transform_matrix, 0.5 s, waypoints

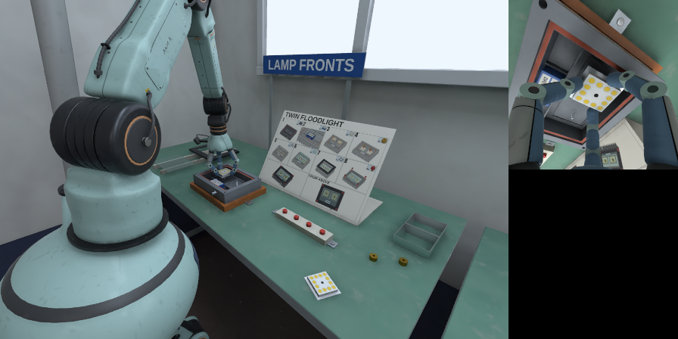R 340 294 66, 2 1 -100, 99 14 2, 45, tips 0 -23 145, 26 13 146, -35 19 146. Base. Camera -64 -452 450, 55 73 -41, 80 -60 -1
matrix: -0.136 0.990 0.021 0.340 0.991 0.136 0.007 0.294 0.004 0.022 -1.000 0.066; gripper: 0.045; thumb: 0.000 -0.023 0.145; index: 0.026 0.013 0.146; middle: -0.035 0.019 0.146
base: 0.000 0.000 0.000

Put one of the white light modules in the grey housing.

matrix: -0.142 0.990 0.021 0.340 0.990 0.142 0.015 0.295 0.012 0.023 -1.000 0.061; gripper: 0.030; thumb: 0.000 -0.017 0.142; index: 0.011 0.006 0.140; middle: -0.019 0.011 0.142
